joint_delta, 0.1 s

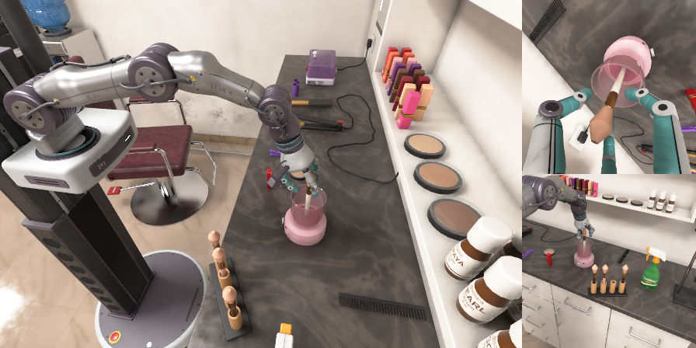R joints -3 69 44 45 -119, 650 36 177, 36 2 -93, -50 85 -17, 47, tips 0 -31 123, 26 15 123, -26 15 123. Torso joints 783. Camera 637 -450 654, -15 72 -67, 98 18 -3

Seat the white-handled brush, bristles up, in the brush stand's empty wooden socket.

R499499503497501501t500501500i500500500m500500500
